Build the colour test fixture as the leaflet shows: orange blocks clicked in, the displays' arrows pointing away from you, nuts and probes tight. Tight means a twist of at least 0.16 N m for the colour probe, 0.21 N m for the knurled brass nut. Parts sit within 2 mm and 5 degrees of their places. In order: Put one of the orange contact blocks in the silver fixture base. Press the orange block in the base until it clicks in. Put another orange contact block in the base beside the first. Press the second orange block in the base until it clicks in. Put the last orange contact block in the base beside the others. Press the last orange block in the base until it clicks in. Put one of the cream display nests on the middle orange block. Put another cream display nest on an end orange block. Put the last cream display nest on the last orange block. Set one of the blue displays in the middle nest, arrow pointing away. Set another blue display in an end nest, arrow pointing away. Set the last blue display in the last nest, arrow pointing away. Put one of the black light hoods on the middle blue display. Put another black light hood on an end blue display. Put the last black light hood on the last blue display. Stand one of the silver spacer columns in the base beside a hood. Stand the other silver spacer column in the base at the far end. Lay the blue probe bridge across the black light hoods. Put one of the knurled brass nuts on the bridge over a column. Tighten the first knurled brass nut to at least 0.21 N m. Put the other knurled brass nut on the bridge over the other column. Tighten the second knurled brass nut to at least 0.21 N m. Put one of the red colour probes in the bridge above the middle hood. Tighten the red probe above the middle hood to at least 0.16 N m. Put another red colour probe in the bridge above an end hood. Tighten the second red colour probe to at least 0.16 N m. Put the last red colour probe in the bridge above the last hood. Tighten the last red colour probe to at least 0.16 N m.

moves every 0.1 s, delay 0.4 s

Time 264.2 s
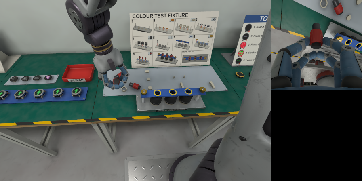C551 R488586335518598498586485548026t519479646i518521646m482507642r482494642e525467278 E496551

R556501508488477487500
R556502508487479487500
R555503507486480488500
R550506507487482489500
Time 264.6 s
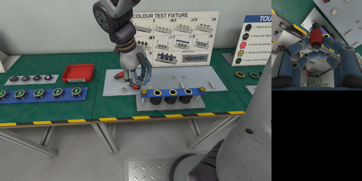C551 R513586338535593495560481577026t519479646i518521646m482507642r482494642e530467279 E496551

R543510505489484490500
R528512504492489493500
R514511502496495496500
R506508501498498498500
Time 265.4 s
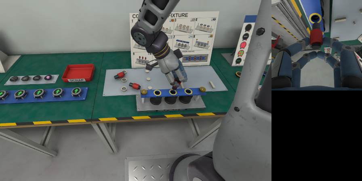C551 R551590342562578491513501599026t519479646i518521646m482507642r482494642e534469289 E496551

R494508499500500498500
R495509499
R498508499
R499508500499500500500
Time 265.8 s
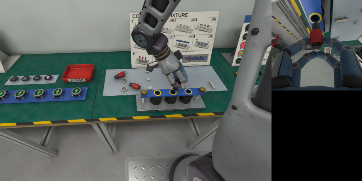C551 R551591342563577491513501599026t519479646i518521646m482507642r482494642e533470290 E496551

R500508500
R500509500
R500510500
R500510500
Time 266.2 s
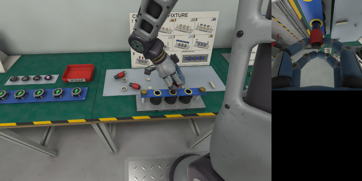C551 R550595341564576491513501599026t519479646i518521646m482507642r482494642e531471293 E496551

R500508500
R500505500
hold
hold
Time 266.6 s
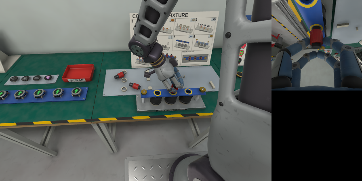C551 R550599341564576490513502599026t519479646i518521646m482507642r482494642e529473297 E496551

Rt500509497i500486496m500497499r500503499
Rt500503499i500495499m500499500r500501500
Rt500499500i500501500m500501500r500499500
hold
Rt500499500m500501500r500499500
Rt500499500i500501500m500501500r500499500
Rt500497500i500503500m500503500r500497500
Rt500494500i500507500m500511502r500489502
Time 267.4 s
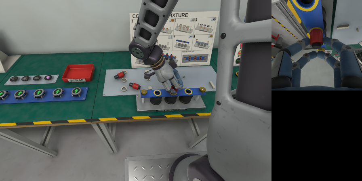C551 R550601341564576490513502599030t519477647i518523647m482508642r482492643e529474298 E496551

Ri500505500m500515503r500484503
Rt500498500i500502500m500514503r500485503
Rt500501500m500510502r500490502
hold
Rm500503501r500497501
R501500500501497504500
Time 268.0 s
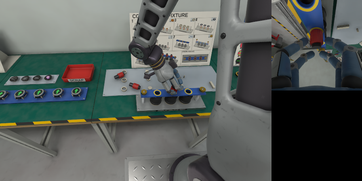C551 R550601341564576490513502599040t519472647i518528647m482516644r482484644e529474298 E496551

R502500501501492509500
R503500501501487511500m500501500
R503501501500483512500
R503500501499477512500
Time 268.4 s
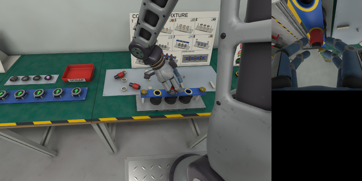C551 R550601341564576490513502599039t519473647i518528647m482526646r482474646e529474298 E496551

R503500503498472512500
R502500503496467513500
R501501504495464512500
R500500504495467509500
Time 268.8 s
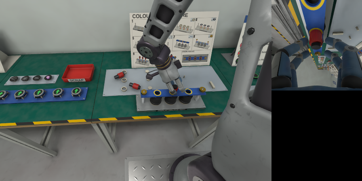C551 R551601342550586504490502599039t519473647i518528647m482527646r482473647e536468287 E496551

R499501503495471506500
R499500503495472505500
R499501503494471505500
R498501503494470504500
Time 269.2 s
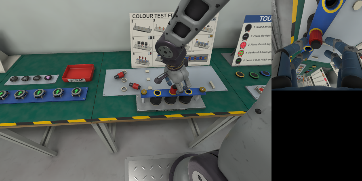C551 R550602344531594517449501586039t519473647i518528647m482527646r482473647e542465280 E496551

R497501503494470503500
R497500502494469502500
R496501502494465501500
R495501502494461501500
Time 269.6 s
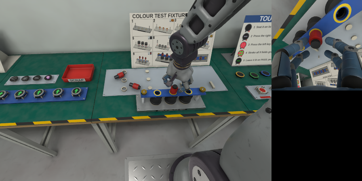C551 R550602345514597520417501556039t519473647i518528647m482527646r482473647e546465277 E496551

R494501501493458500500
R493501499493452498500
R493501498494447497500
R494500496496446497500
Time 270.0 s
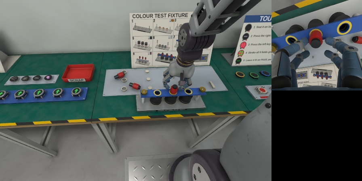C551 R548602346501599514400501504039t519473647i518528647m482527646r482473647e548465280 E496551

R495500495497448497500
R496500494498452497500
R497501495499462498500
R499500497500480499500
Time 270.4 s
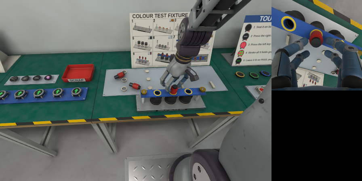C551 R545603346497600504417500444039t519473647i518528647m482527646r482473647e547466284 E496551

R500500499500494500500
R500500500
hold
Rt500503500i500496500m500498500r500503500
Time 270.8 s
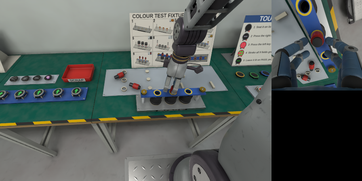C551 R543603343500600500472500404039t519473647i518528647m482527646r482473647e546466284 E496551

R501500499t500505500i500494500m500495500r500505500
R502501498t500505500r500505500
Rt500505500i500494500m500495500r500505500
R500500501500509499500t500504500i500499499m500496500r500504500
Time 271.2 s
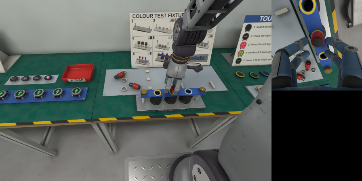C551 R543603343500600500478500403039t519473647i518528647m482527646r482473647e546466284 E496551

R501500504500530499500t500502499i500495498m500497499r500503499
R504500507500547500500t500506498i500490497m500493498r500507498
R506500507500554501500t500509496i500485495m500489496r500511495
R506500506501556500500
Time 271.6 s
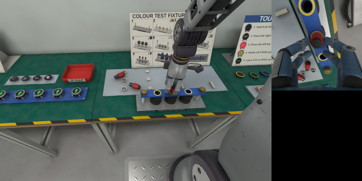C551 R544603343500600500476500403029t519478647i518523647m482522646r482479647e546466284 E496551

R507500504500556500500t500510497i500484496m500493498r500508498
R508499503500555500500r500504500
R509499501500555500500i500486496r500502500
R508500499501555500500
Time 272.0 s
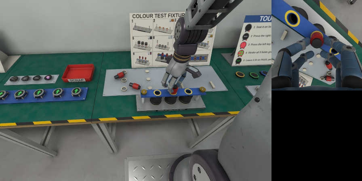C551 R545603345500600500419500441027t519479646i518522646m482514644r482487644e547467285 E496551

R508500498500555500500t500509497i500488496m500502501r500498501
R507500496500555500500t500508498i500490497m500504502r500496502
R506500495500556500500t500507498i500491497m500505502r500495502
R505500494500556500500t500506498i500492498m500504501r500496501
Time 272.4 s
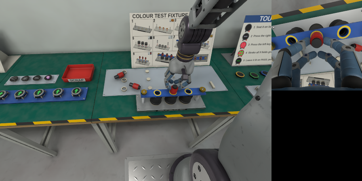C551 R549603346500600500402500520026t519479647i518521647m482509643r482493642e548467286 E496551

R503500493500555500500i500493498m500503501r500496501
R502500492501555499500m500501500r500498500
R500500492500556500500t500510497i500490497m500498499r500502499
R498500492500556500500t500512496i500487496m500495498r500506498
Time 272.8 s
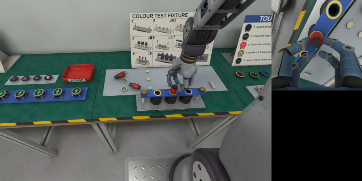C551 R552603344500600500450500586027t519478647i518521647m482513644r482489644e549467285 E496551

R496500493500555500500m500495498
R495500494501555500500
R494500495501556500500t500511497m500499500r500501500
R493500497500556500500t500510497i500489497m500501501r500499501
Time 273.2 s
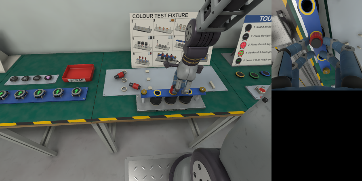C551 R552603340500600500540500592027t519478647i518521647m482512644r482489644e549466282 E496551

R492500498500555500500t500509497i500490497m500502501r500497501
R491500500500555500500t500508497i500492497m500503501r500496501
R492500502501556500500t500507498i500493498m500504501r500496501
R492500503501556500500
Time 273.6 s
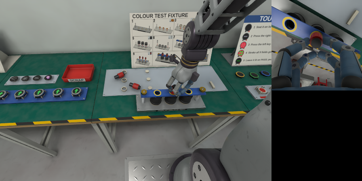C551 R549603337500600500595500532027t518478647i518521647m482510643r482492643e548465280 E496551

R493500505500555500500t500510497i499489497m500499500r500501500
R494500506500555500500t500506498i500493498r500502499
R495500507500553500500t500501500i500499500m500499500r500501500
R498500505500534500500t500499500i500501500m500501500r500499500
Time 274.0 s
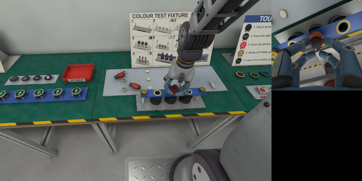C551 R546603338501600500587499451027t518478647i518521647m482513644r482488644e547465280 E496551

R501500499500491500500t500498500m500502500r500498500
R504500494500456500500m500502500r500498500
R506500493500443500500t500498500i500500499m500502500r500498500
R507500495500441500500t500496500i500503499m500504500r500496500
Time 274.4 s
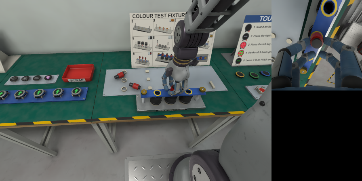C551 R544603340501600499538499407029t518478647i518523647m482512644r482489644e546466282 E496551

R508500497500440500500
R509500498500440500500t500499500i500502500m500506501r500494501
R509500500499441500500m500507502r500492502
R509500502499441500500m500507502r500492502
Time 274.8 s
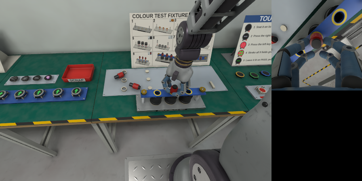C551 R546603338501600500584499446031t518476647i518523647m482514644r482487644e547465280 E496551

R508500504500441500500t501501500
R506500506500441500500m500503501r500497501
R505501508500441500500r500498501
R504500508500440500500
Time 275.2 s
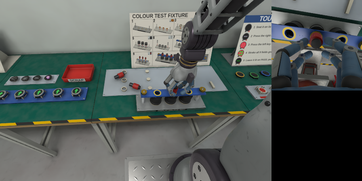C551 R549603338500600500595500532036t518474647i518526646m482521645r482480645e548465280 E496551

R502500508500440500500
R499500509500441499500
R497500509500441499500
R496500508500441500500
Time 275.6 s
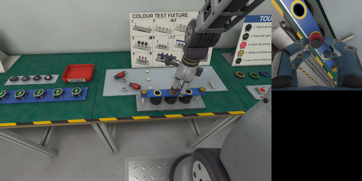C551 R552603341500600500523500597035t519475647i518526647m482524646r482475647e549466282 E496551

R495500507499441500500
R493500505499441500500
R491500504500441500500
R491500502500440500500
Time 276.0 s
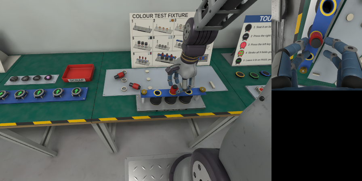C551 R551603344500600500439500579035t519475647i518526647m482525646r482475647e549467285 E496551

R491500499500440500500
R492500497500441500500
R492500496500441500500
R493500495500441500500t500503500i500497500m500497500r500503500
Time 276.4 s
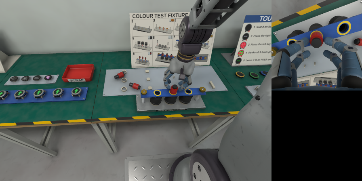C551 R548603346500600500401500513035t519475647i518526647m482525646r482475647e548467286 E496551

R495500493500441500500t500506500i500495500m500495500r500505500
R496500493500450500500r500505500
R498500496500473500500t500501500i500499500m500499500r500501500
Rt500503498i500494498m500496498r500504498
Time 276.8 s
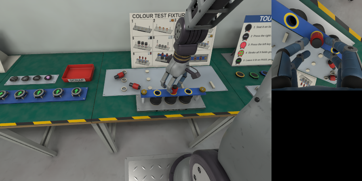C551 R545603345500600500428500430035t519475647i518526647m482525646r482475647e547467286 E496551

Rt500507497i500489497m500491497r500509497
Rt500510496i500486495m500488496r500512496
R501500501500508500500m500491497
R502500504500530500500t499510497i500486495m500494498r500506498
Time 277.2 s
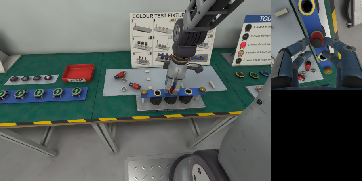C551 R543603343500600500477500403030t519478647i518524647m482520646r482479647e546466284 E496551

R504500507500548500500i500486496
R505500507500554500500t500510497m500499500
R506499506500555500500
R507499504500555500500
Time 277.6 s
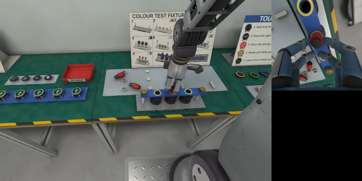C551 R544603343500600500467500406027t519479646i518522646m482509643r482490643e546466284 E496551

R508500503500556500500
R508500501500556500500
R508500499500555500500t500509497i500487496m500501500r500499500
R508500498500555500500i500488497m500501501r500498501
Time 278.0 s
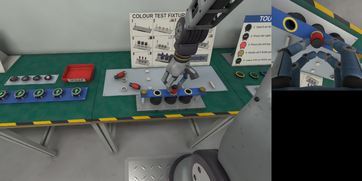C551 R546603346500600500409500459027t518480646i518522646m482508642r482492642e547467286 E496551

R507500496500555499500t500508498m500502501
R506500495501556499500m500501501
R505500494501556500500i500489496
R503500493500555500500i500491497m500502500r500499500
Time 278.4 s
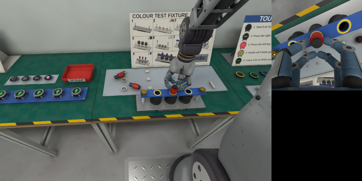C551 R550604345500600499413500549027t518479646i518522646m482509642r482492642e548467286 E496551

R502500492500555500500t500508498i500493498m500503501r500497501
R500500492501556500500t500507498
R498500492501556500500
R496500493500555500500t500508497
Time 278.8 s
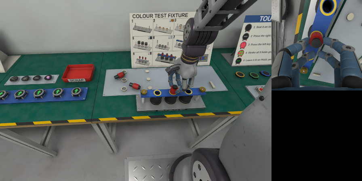C551 R552603343500600500469501595027t518478647i518521646m482510643r482490643e549466285 E496551

R495500494500555500500i499492498m500499500r500501500
R494500495500556500500t500509497i499491497
R492500497501556500500t501511497i499489497m500497499r500503499
R492500498501555500500i499489496m500497498r500503498
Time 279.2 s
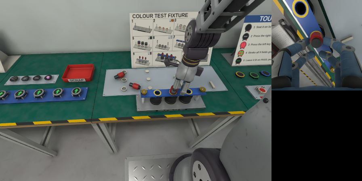C551 R552603339500600500549500587027t518478647i518521646m482512644r482488644e549466282 E496551

R492500500500555500500t501510497i499490497m500498499r500502499
R492500502500556500500t500509497i499491497m500501500r500499500
R492500504500556500500t500508497i499492497m500502501r500498501
R493500505500555500500i499492497
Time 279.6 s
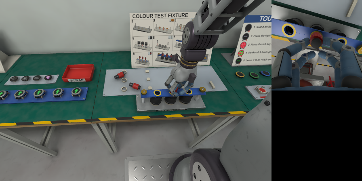C551 R549603337500600500598500522027t518479647i518521647m482511644r482489644e548465280 E496551

R494500506501555500500t500505499i499495499
R495500507501553500500t500501500i500499500m500499500r500501500
R497500505500534500500t500499500i500500501
R501500499499491500500t500499500i500500499m500500499r500500499
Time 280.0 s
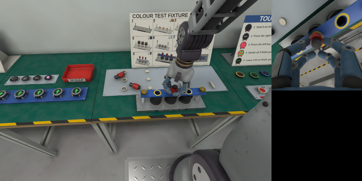C551 R545603338500600499582500442027t518479647i518521646m482511643r482489643e547465280 E496551

R504500494500456500500t500498500i500500499m500501500r500499500
R506500493500443500500t500498500i500500499m500502500r500498500
R507500495500441500500t500495500i500504500m500505500r500495500
R508501497500441500500m500504500r500496500
